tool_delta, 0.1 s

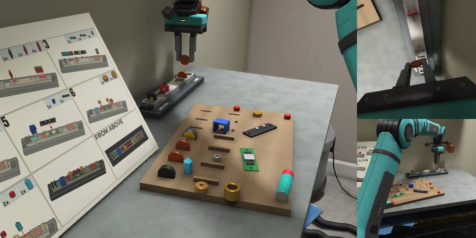R 22 256 1032, 0 100 -1, -93 0 37, 28. Camera 358, 0 40 92, 100 -1 0

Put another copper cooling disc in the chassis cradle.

R471514527499499501495
